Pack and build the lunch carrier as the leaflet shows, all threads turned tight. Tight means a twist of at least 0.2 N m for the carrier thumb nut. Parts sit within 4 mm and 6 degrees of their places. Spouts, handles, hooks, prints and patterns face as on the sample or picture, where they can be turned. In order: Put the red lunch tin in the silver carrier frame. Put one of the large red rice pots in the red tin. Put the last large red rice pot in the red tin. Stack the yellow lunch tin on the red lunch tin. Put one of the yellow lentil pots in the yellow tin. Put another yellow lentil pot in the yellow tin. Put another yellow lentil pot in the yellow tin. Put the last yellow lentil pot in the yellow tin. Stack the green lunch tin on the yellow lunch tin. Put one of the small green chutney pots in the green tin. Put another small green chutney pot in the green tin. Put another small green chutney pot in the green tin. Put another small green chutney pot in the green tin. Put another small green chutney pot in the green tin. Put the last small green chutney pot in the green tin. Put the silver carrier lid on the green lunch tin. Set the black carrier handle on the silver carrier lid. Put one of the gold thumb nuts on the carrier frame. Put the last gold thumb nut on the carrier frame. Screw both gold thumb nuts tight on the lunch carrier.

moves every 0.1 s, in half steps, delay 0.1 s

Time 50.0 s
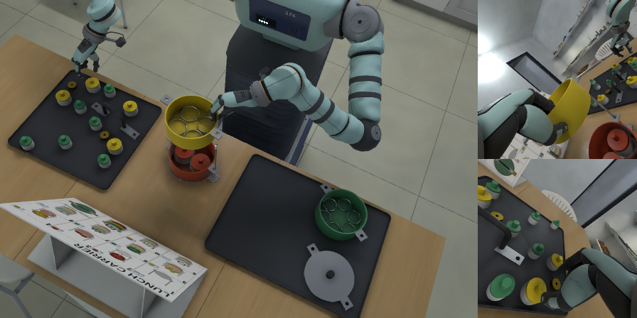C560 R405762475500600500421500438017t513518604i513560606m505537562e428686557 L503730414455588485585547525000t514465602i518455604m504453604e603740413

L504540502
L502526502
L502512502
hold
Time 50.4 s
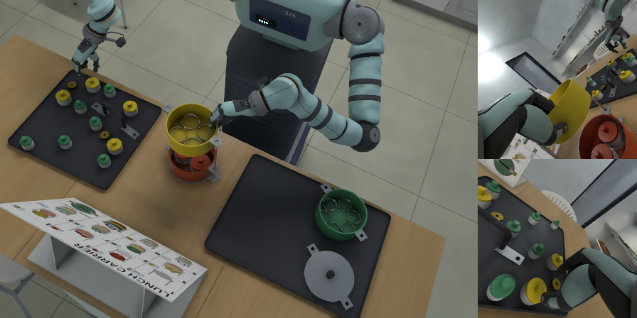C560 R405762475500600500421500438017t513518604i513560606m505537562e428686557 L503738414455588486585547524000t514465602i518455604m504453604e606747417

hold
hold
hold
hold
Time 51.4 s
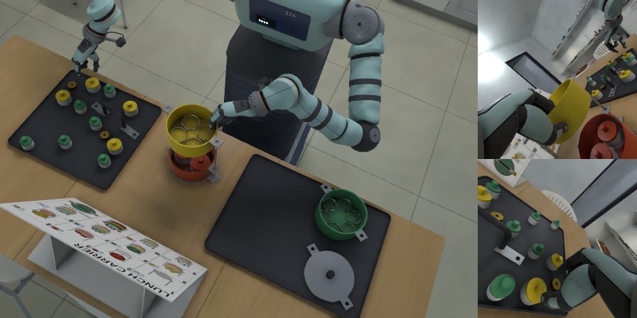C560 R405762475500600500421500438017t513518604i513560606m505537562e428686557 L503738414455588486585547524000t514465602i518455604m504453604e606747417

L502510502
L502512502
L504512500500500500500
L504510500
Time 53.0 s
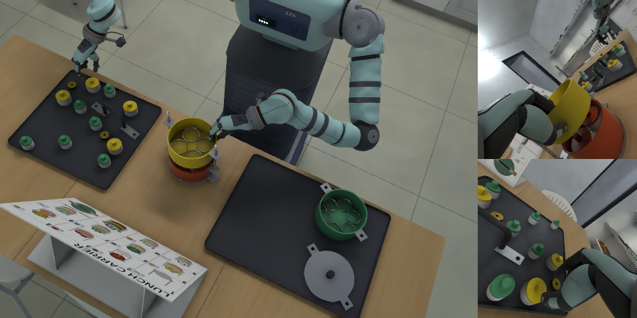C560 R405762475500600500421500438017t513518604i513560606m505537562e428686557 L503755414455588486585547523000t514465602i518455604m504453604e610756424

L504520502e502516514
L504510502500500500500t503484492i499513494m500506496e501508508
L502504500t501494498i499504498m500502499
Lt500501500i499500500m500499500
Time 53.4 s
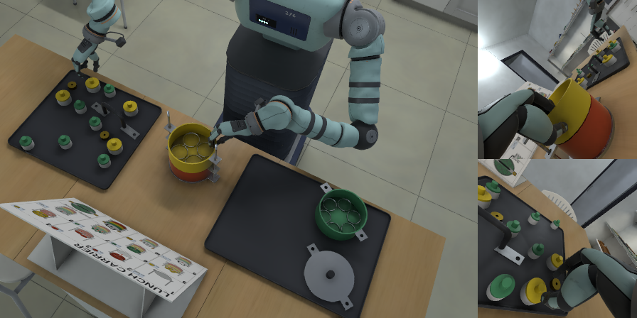C560 R405762475500600500421500438017t513518604i513560606m505537562e428686557 L503761414456588486585547523000t514465602i519455604m505453603e611760427

Lt499501500i497499500m500499500
Lt500502500i499498500m500498500
Lt500502500i500498500m500498500
Lt500503500i500497500m500497500
Lt500503500
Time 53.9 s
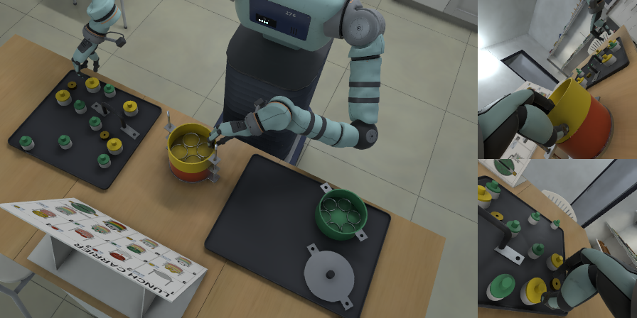C560 R405762475500600500421500438017t513518604i513560606m505537562e428686557 L503761414455588486585547523005t514468602i518452604m505450604e611760427

R502502500 L504484502t500504501i500497500m500498500
R502510498t500504500i500496500 L504468500t499505502i500497501m499498501
R502522498i500496499 L508444497t499505502i500496501m499497501
R502530500502500502500t501508499i501492498m500500498 L519422494
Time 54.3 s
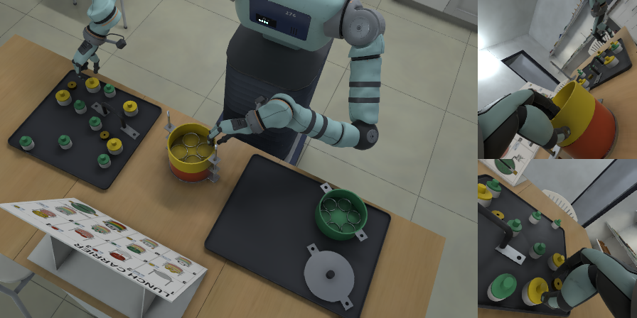C560 R405765474500600500421500438015t513520604i513558606m505537562e428686556 L503757414455588486585547524012t514473603i518448605m504447604e611759426

R502524500t500504500i500495500m499500500 L538412488t499502501
R502514500500500500500t500504500m500500501 L554410482500502500500t500504500i500496500m500497500
R502506502i500498501m500500501 L571420475500504502500t500505500i500495500m500495500
Rt500503500i501495500 L582434469500504502500
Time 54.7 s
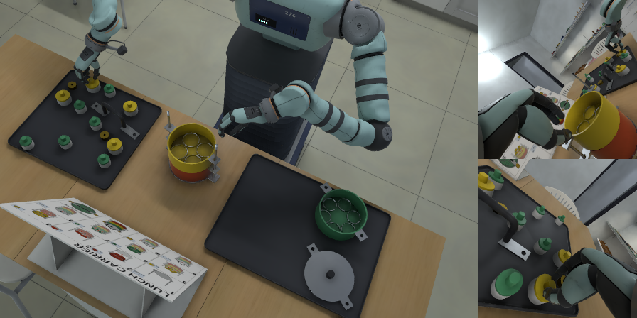C560 R405770474500600500421500438007t513525604i513553606m505536562e426688553 L512738410455588486585547523020t513477604i518444605m504444605e615747418

Rt500504500i501494500 L590446465500504502500e584456505
Rt500504500i501494500 L596456464500504502500e588464520
Rt500503499i500497499 L599464460500504502500e588466528
R502494500t501507498i501493497m500500498 L599470458502504502500e583470535
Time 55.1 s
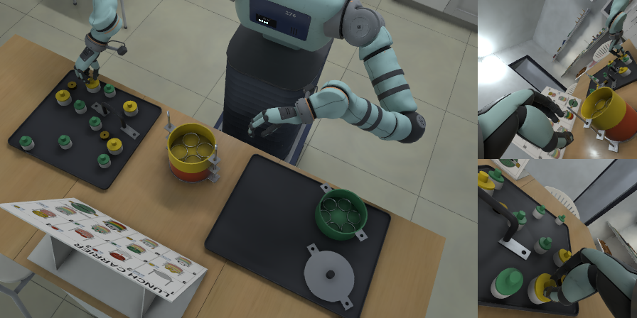C560 R405770474500600500421500438004t513527605i514550606m505537562e426688553 L532728403453588487585548520026t513480604i518441605m504441605e634736419

R502484500t501512496i501489495m500500497 L601480459502504500500e574482542
R502468500t501512496i502488495 L603490459500504500500e562494545
R504446502t501513496i502488496m500500497 L603504459500504502500
R504422500m500500497 L603516459
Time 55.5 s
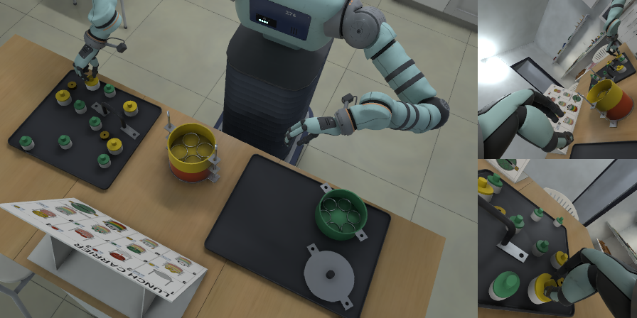C560 R405766474500600500421500438003t513528604i513549605m505537560e427687554 L554724394452587489585549517027t513480604i518441605m504441605e651732428

R509404493e511494525 L601526461500502500500
R518396486m500500497e506498515 L599536460500504500500
R531402475e499498494 L595546462
R544412463 L593554462500502500500
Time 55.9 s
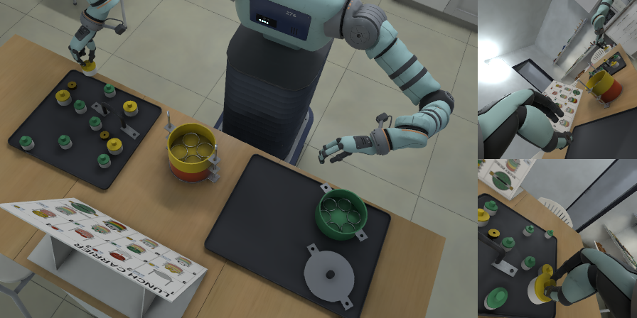C560 R408745472500600500421500438003t513528604i514549606m505537556e430685560 L575730386451586490585550515027t513480604i518441605m504441605e659736438

R557426452500498500500m500500498 L590560463500502500500
R566440443500496500500 L588562465500502500500
R573458435500496500500 L588562465502502500500
R576470434500496500500m500501498 L586560467502502500500
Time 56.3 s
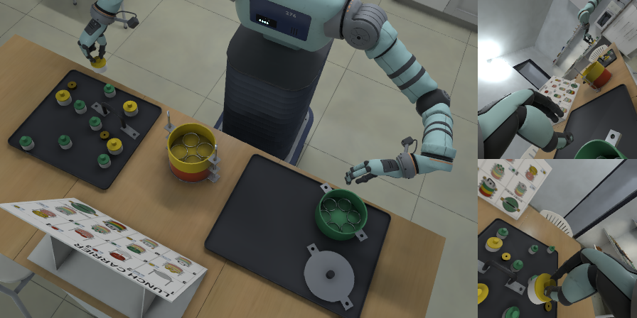C560 R421731460500600500422500437003t513528604i514549606m505537554e427684552 L594743378449586491585551513027t513480604i518441605m504441605e661743445

R578476432500496500500e488486406 L575562472500502500500
R580480432500496500500e497480401 L561560478500502498500
R580478432498496500500e505482398 L538550488
R578478432498496500500e513482399 L517534496
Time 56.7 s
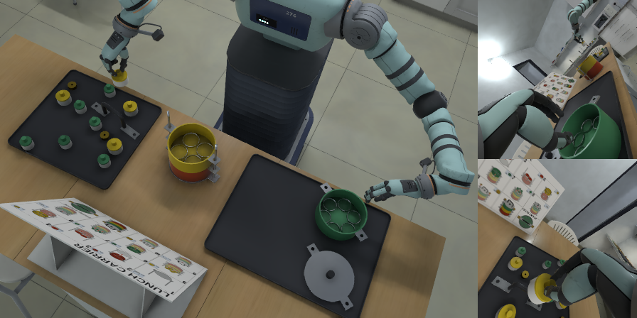C560 R438726445499600501424500435003t513528604i514549606m505538553e424681531 L609756372449585493585552512027t513480604i518441605m504441605e660745445

R578480432500496500500 L504516500
R578480432500496500500
R578478432498496500500
R577478434498496498500
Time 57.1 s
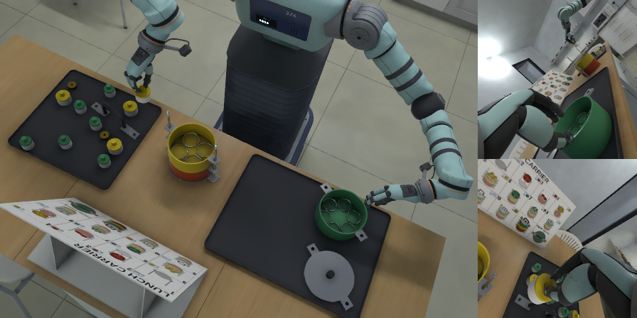C560 R456722429499600501426500433003t513528604i514549606m505538553e429677509 L610759371449586493585551512027t513480604i518441605m504441605e659746445

R579480434498496498500
R579486434498494500500
R576500434498494500500
R571518435498494500500
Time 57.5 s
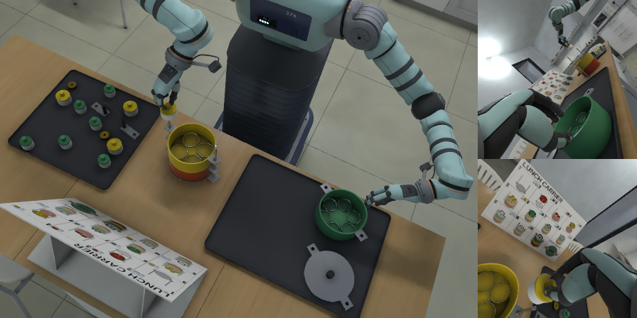C560 R474719414499600501428500430003t513528604i514549606m505538553e440673490 L610759371449586493585551512027t513480604i518441605m504441605e659746445

R562546446
R549570459
R529580475
R511578489
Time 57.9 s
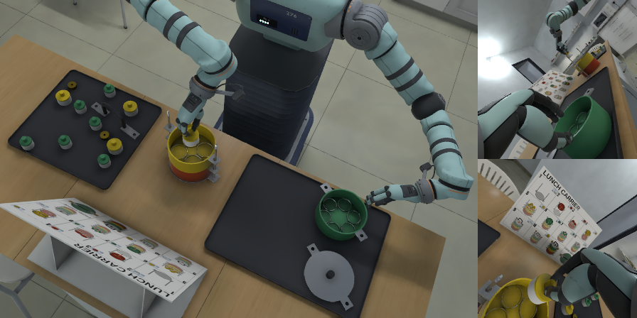C560 R487731402499600501430500429003t513528604i514549606m505538553e451678475 L610759371449586493585551512027t513480604i518441605m504441605e659746445

R504558498
R500536502
hold
R498502504
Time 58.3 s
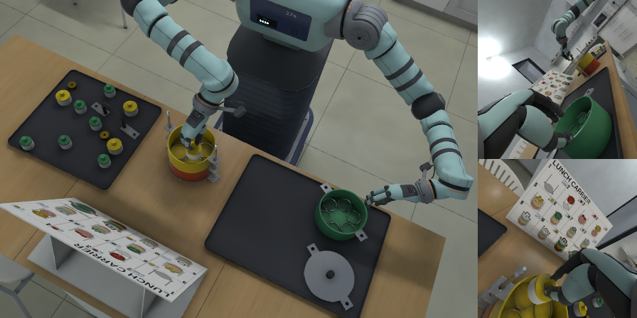C560 R488742401499600500430500429003t513528604i514549606m505538553e452685471 L610759371449586493585551512027t513480604i518441605m504441605e659746445

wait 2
R500496502
hold
L498496504
L495496506
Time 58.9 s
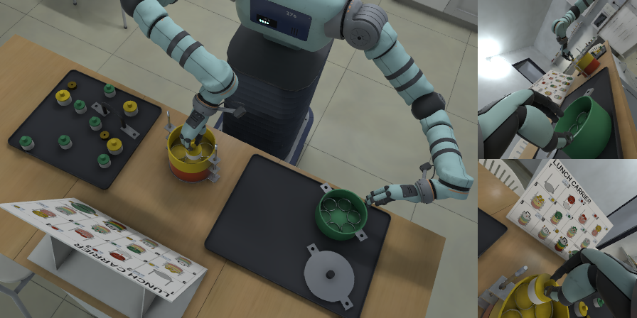C560 R488743401500600500430500429003t513528604i514549606m505538553e452686471 L610759371449586493585551512027t513480604i518441605m504441605e659746445

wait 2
L500496502
hold
R498502504
R495512506496500502500
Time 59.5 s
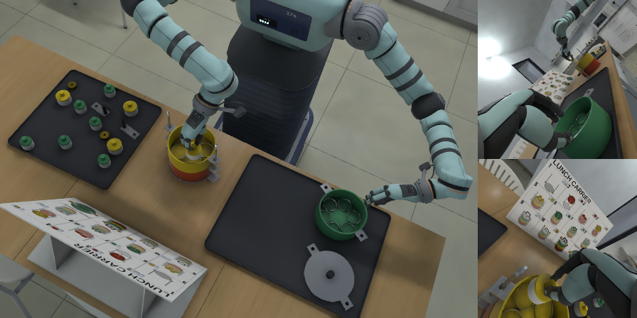C560 R488743401500600500430500429003t513528604i514549606m505538553e452686471 L610759371449586493585551512027t513480604i518441605m504441605e659746446

R495524506e496522496
R498538504e497532494
R500542504
R500534504t502512496
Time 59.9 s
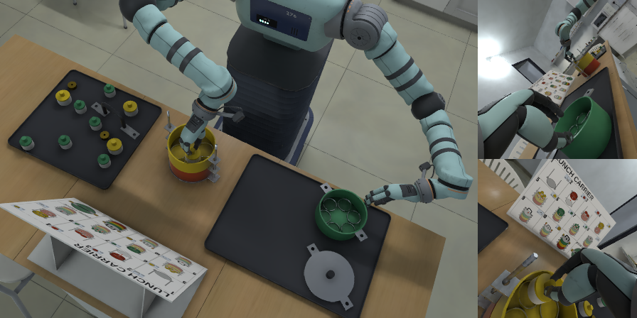C560 R487750401499600499430498429003t513528604i514549606m505538553e451690471 L610759371449586493585551512027t513480604i518441605m504441605e659746446

R500524504e507508493
R498516502e507500495
R498508502t501506498i501494498
R500504504t499500500i500499500
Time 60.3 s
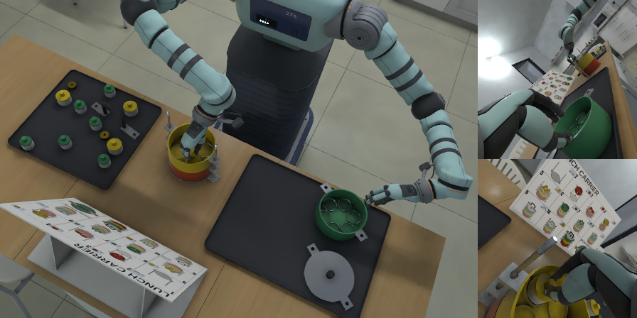C560 R487755401499600499430498429003t513528604i514549606m505538553e452692470 L610759371449586493585551512027t513480604i518441605m504441605e659746446

Rt500499500i500501500
Rt500498500i500502500
R498492502t500498500i500502500
R498482502t500497500i500503500
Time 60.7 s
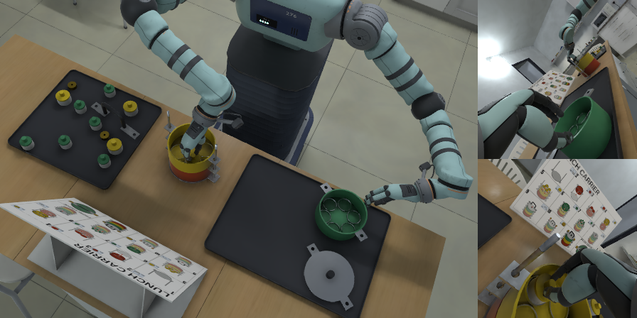C560 R487756401499600499430498429006t513526605i514551606m505538553e452692470 L610759371449586493585551512027t513480604i518441605m504441605e659746446

R487468507
R471458511500498500500t500499500i499503500m500500502
R448462519500496500500t500497500i499505500m500499506
R425474526500496500500t500495500i499506500m500498506
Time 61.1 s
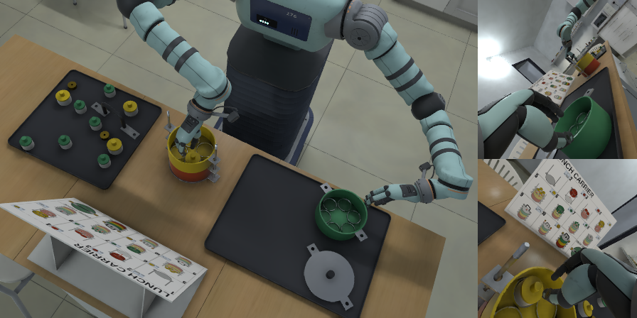C560 R483749402499600498431498428010t513523605i513554606m505538554e450689472 L610759371449586493585551512027t513480604i518441605m504441605e659746446

R408484530500494500500m500499506
R402488532502494500500m500501503
R404490532502494500500m500501503
R404488532500494500500m500500502
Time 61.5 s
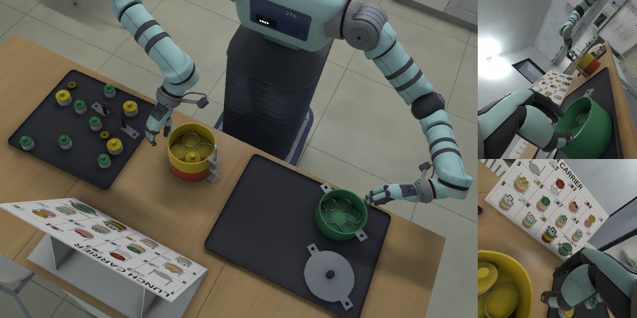C560 R463746409499600499434499425017t513519605i513560606m505537560e437687486 L609759371449586493585551512027t513480604i518441605m504441605e659746446

R404490532500494498500i500500499
R402496532502492498500m500500501
R408510530502492500500
R419532527500494500500
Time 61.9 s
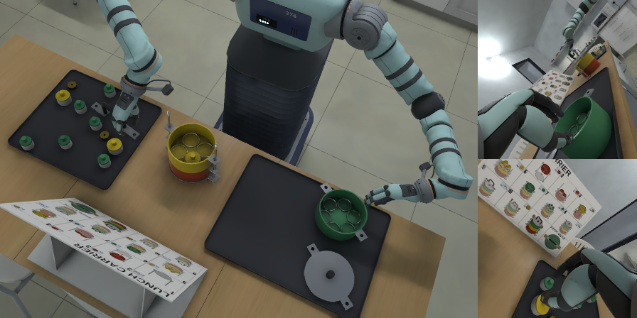C560 R442746415500600500438500421017t513519604i513559605m506537562e428688501 L610759371449586493585551512027t513480604i518441605m504441605e659746446

R437552521
R462564514
R481556508
R494538503
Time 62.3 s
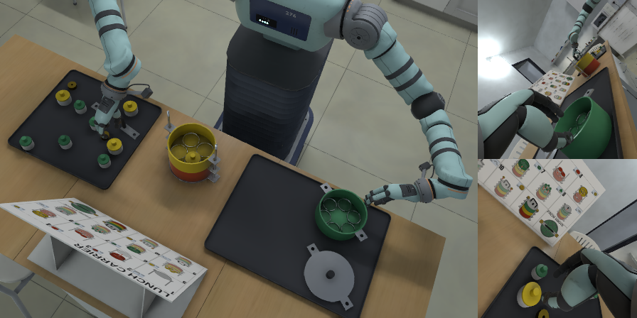C560 R430758419500600500440500420017t513519605i513560605m506537562e425693508 L609759371449586493585551512027t513480604i518441605m504441605e659746445

R500520502
hold
hold
hold
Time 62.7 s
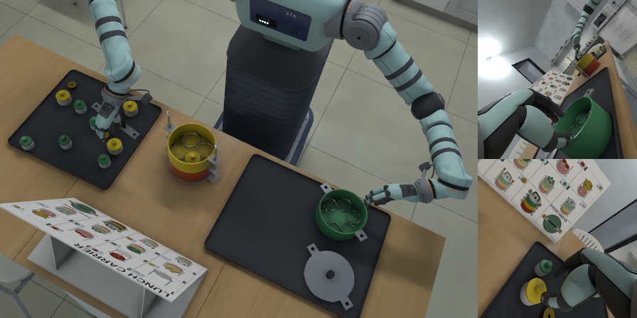C560 R430762419500600500440500420017t513519605i513560605m506537562e424696507 L610759371449586493585551512027t513480604i518441605m504441605e659746445

hold
hold
R498498504
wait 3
R500504500
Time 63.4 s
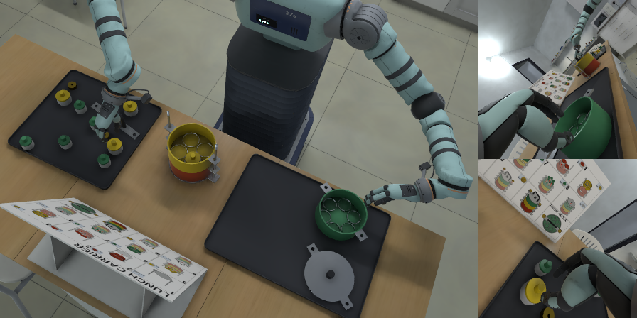C560 R429762419500600500440500420017t513519605i513560605m506537562e424696507 L610759371449586493585551512027t513480604i518441605m504441605e659746445

R500512500t500503500i500499500
R500524500t500505500i500496500
R500530500500498500500t500505500
R500526500t500505500i500496500
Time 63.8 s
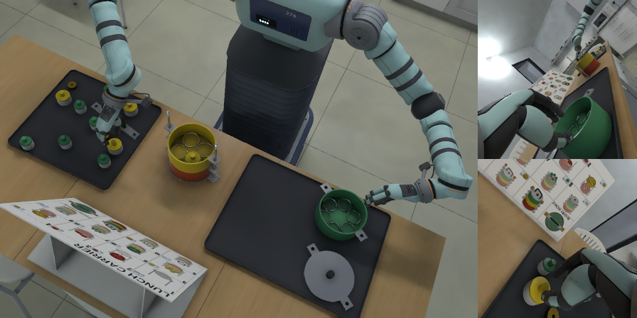C560 R429767418500600500440500420013t513522605i513558605m506537562e424698506 L610759371449586493585551512027t513480604i518441605m504441605e659746445

R500516502t500504500i500496500
R500508504t500504500i500496500
Rt500504500i500496500
Rt499504500i500496500
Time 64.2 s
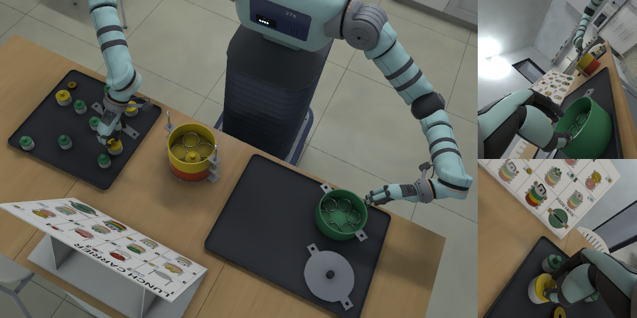C560 R429770418500600500440500420006t513526605i513553605m506537562e424700506 L610759371449586493585551512027t513480604i518441605m504441605e659746445

Rt499504500i500496500
Rt500502500i500499500
R502496502t501506498i501495498m500500499
R502486502t502510496i502490496m500500497
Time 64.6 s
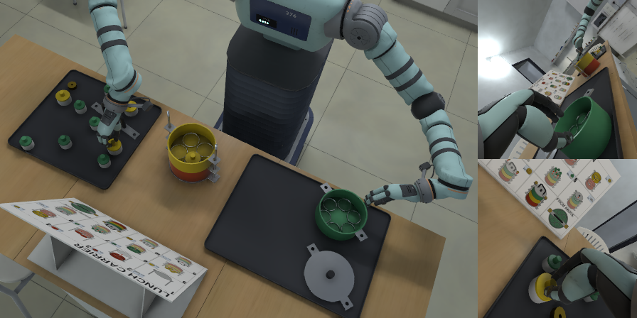C560 R429770418500600500440500420004t513528605i513552606m506537562e424700506 L610759371449586493585551512027t513480604i518441605m504441605e659746445

R500474502t501512496i502489496
R504454500t501512496i502489496m500500497
R510434501m500500497
R520418498
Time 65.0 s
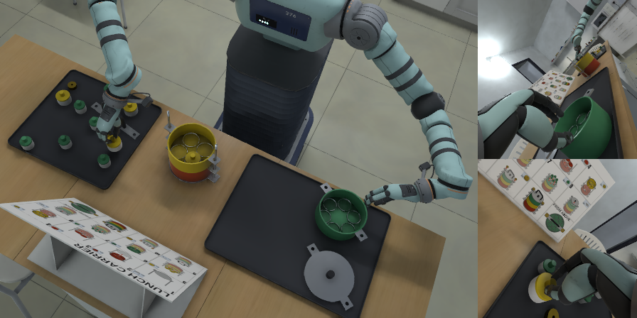C560 R430763418500600500440500420002t513529604i514551605m506537559e424697506 L609759371449586493585551512027t513480604i518441605m504441605e659746445

R533412495m500500497
R549418491
R566432489
R580448486m500500498
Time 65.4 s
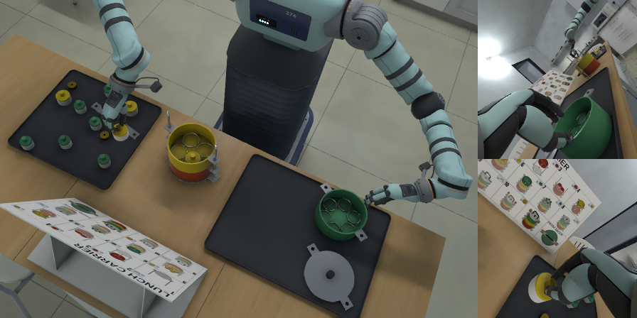C560 R439746416500600500440500420002t513529604i514551605m506537556e426689506 L610759371449586493585551512027t513480604i518441605m504441605e659746445

R588460483
R590472482
R592482484500500500500m500501498
R590486486
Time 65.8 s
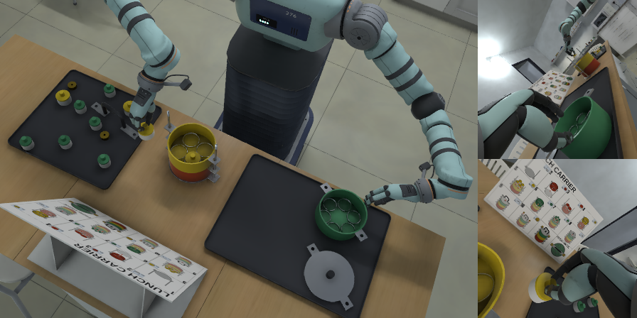C560 R458738412500600500440500420002t513529604i514551605m506537554e431684496 L610759371449586493585551512027t513480604i518441605m504441605e659746445

R584488485
R566504489
R545520495
R522526498
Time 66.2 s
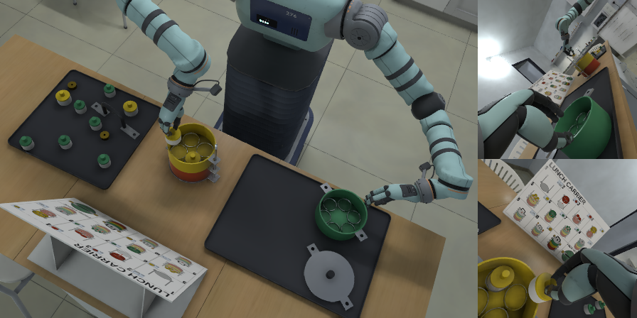C560 R475739409500600500440500420002t513529604i514551605m506538553e439682485 L610759371449586493585551512027t513480604i518441605m504441605e659746445

R508522501
hold
hold
R498498504
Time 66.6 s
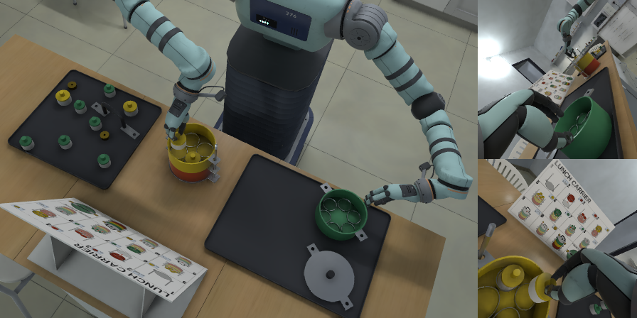C560 R477743409500600500440500420002t513529604i514551605m506538553e441684482 L610759371449586493585551512027t513480604i518441605m504441605e659746446

hold
hold
Rt502512496
hold
hold
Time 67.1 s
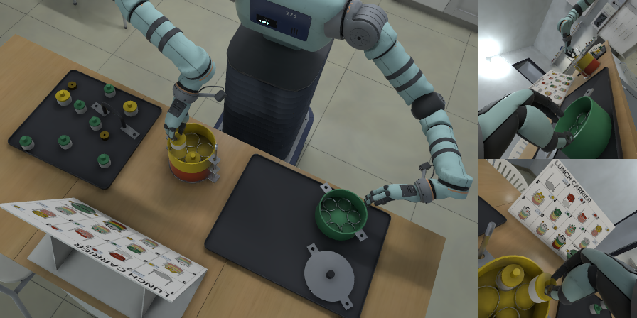C560 R477743409500600500440500420002t513529604i514551605m506538553e441684482 L610759371449586493585551512027t513480604i518441605m504441605e659746446

R498496504
hold
hold
R500498502
R500502504500500502500
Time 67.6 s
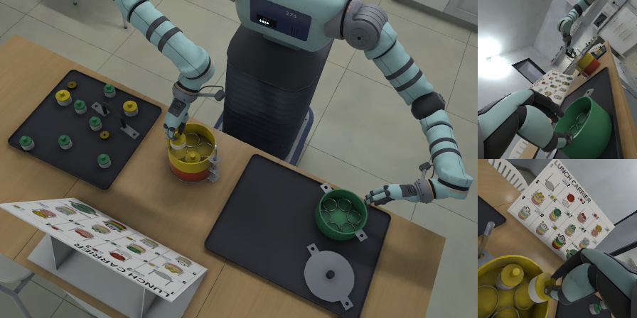C560 R477743409500600500440500420002t513529604i514551605m506538553e441684483 L610759371449586493585551512027t513480604i518441605m504441605e659746446

R501512506
R501524506498500502500
R502538504
R500542502
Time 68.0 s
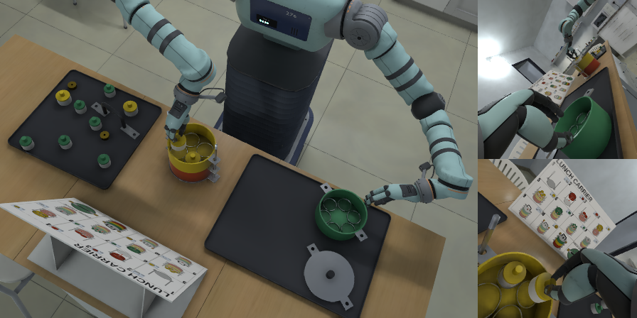C560 R477746409499600500440499420002t513529604i514551605m506538553e441686482 L610759371449586493585551512027t513480604i518441605m504441605e659746446

R498534502
R500522504
R500516504
R500510502t501506498i500495498
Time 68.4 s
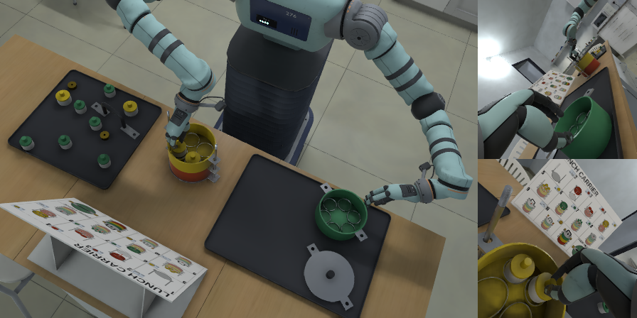C560 R477754409499600499440499420002t513529604i514551605m506538553e441690480 L610759371449586493585551512027t513480604i518441605m504441605e659746446

R500504502t500501500i500499500
Rt500499500i500501500
Rt500498500i501501500
R498492504t500498500i500502500
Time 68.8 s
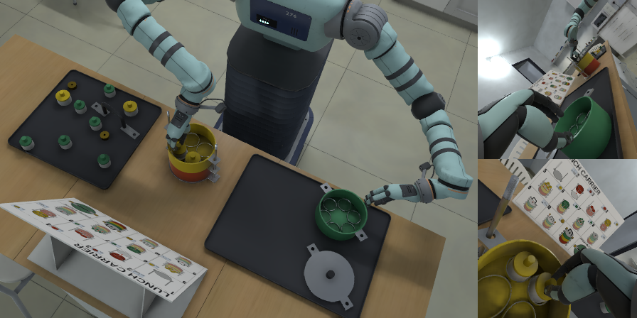C560 R477756409499600499440498420004t513529604i513552605m506538553e441691480 L610759371449586493585551512027t513480604i518441605m504441605e659746446

R498480504i500501500
R500458502
R502432502t500498500m500499503
R497412506t500497500m500500505
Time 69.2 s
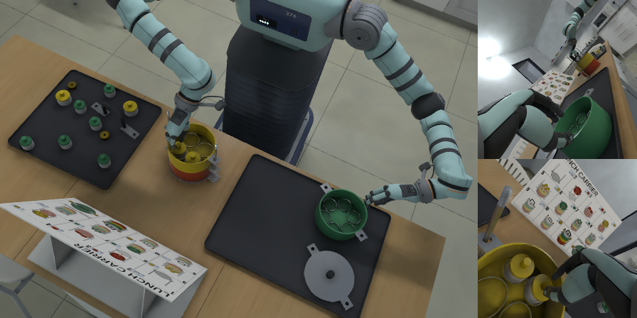C560 R477752409499600499440499420006t513527604i514554605m506538553e441689481 L610759371449586493585551512027t513480604i518441605m504441605e659746446

R491400513i499501500m500500505
R479402524m500500504
R463416542500498500500
R447442559500492500500t500494500i500506500m500498504
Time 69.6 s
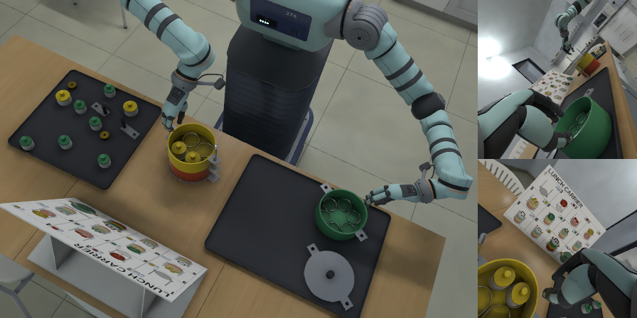C560 R475732412499600499440498420009t513524604i513554605m506538558e440678487 L610759371449586493585551512027t513480604i518441605m504441605e659746446

R434472571502486500500
R427498579502484498500m499499503
R429516579502484498500
R431528577502486500500m500501501
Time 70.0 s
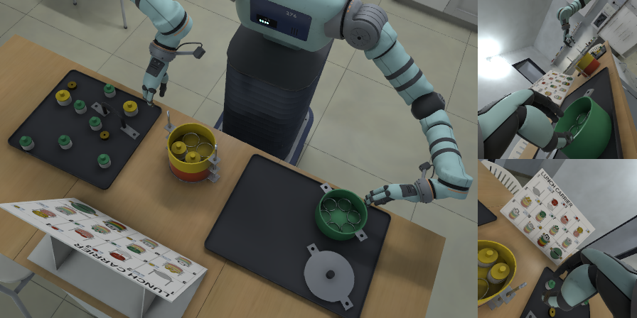C560 R462725426499600499448499415016t513519604i513560605m506536562e430677508 L610759371449586493585551512027t513480604i518441605m504441605e659746445

R432534575500486500500
R434544571500486498500
R440556568502486498500
R449570559502488500500
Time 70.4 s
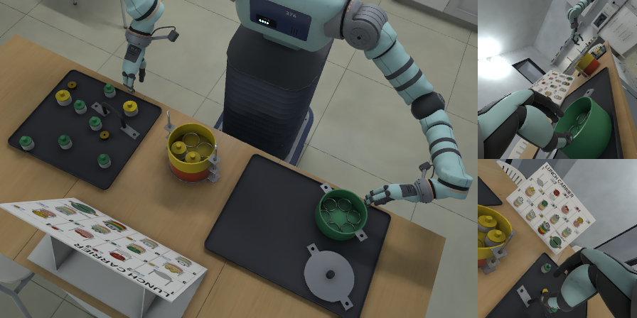C560 R447733442500600499458499409017t513518604i513560605m506537562e424682532 L610759371449586493585551512027t513480604i518441605m504441605e659746445

R459582546
R470586533
R482584520
R493568511
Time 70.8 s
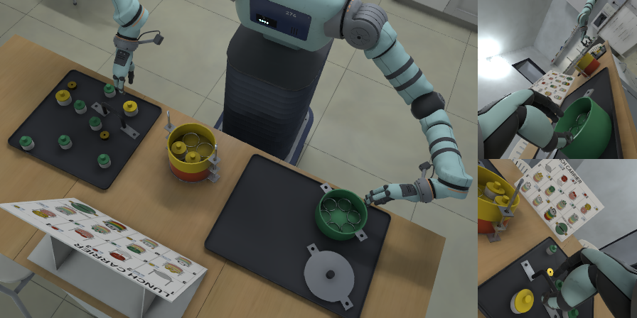C560 R438751452500600500463500407018t513518604i513560605m506537562e424687543 L610759372449586493585551512027t513480604i518441605m504441605e659746445

R497544506
R500522504
hold
hold
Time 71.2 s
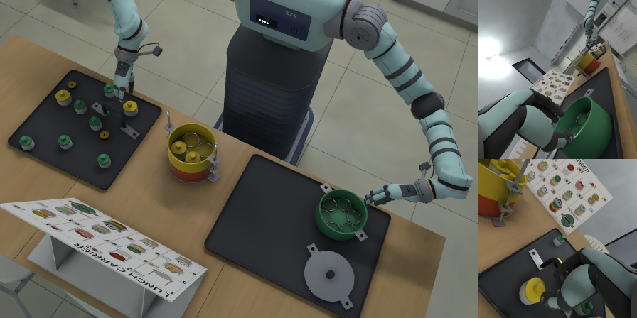C560 R436762454500600500463500407018t513518604i513560605m506537562e423689541 L609759371449586493585551512027t513480604i518441605m504441605e659746445

hold
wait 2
R500498500
hold
hold
